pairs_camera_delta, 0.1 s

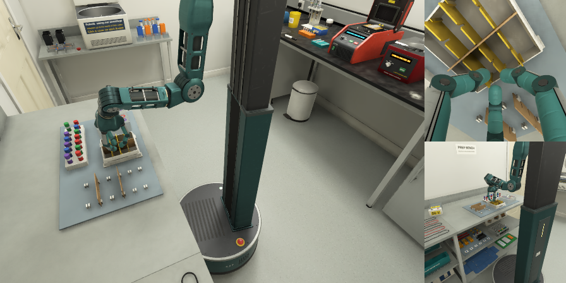R -366 12 938, -3 75 66, 72 48 -51, 16, tips 0 -16 153, 14 8 153, -14 8 153. Base. Camera 705, 0 -76 -65

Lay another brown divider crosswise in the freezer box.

position x=+11 y=+22 z=-25 rotation rx=+0.3 ry=-12.6 rz=-11.4 grip=+1 thumb thumb_x=+0 thumb_y=+0 thumb_z=+0 index index_x=+0 index_y=+0 index_z=+0 middle middle_x=+0 middle_y=+0 middle_z=+0 | base forward=+0 left=+0 turn_left=+0.0
